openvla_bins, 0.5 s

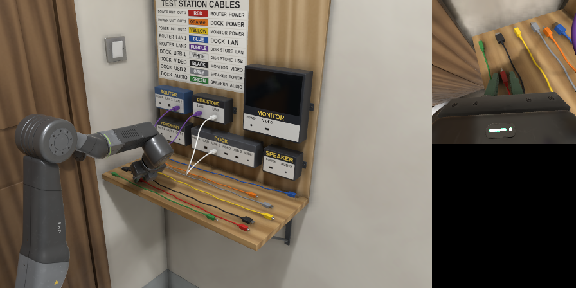R -271 121 1334, -42 45 79, 81 -22 55, 24. Base. Camera 1426, 0 -93 -37

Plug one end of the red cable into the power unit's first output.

128 126 127 128 128 128 0 128 128 128
